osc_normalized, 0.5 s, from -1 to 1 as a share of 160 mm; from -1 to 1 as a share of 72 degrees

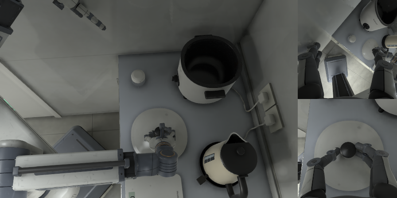R 462 -356 61, 41 43 -80, 72 -69 0, 35, tips 0 -25 144, 12 27 146, -12 27 146. L 556 47 344, 32 -34 -88, -14 -94 31, 126, tips 0 75 145, 12 -74 147, -12 -74 147. Camera 256 -486 986, 29 26 -92, 65 -76 -1

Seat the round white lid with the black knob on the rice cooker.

[0.030, -0.005, 0.396, 0.000, 0.000, 0.000, 0.68, 0.000, 0.000, 0.000, 0.000, 0.000, 0.000, 0.000, 0.000, 0.000, 0.000, 0.000, 0.000, 0.000, 0.000, 0.000, -1.00, 0.000, 0.000, 0.000, 0.000, 0.000, 0.000, 0.000, 0.000, 0.000]
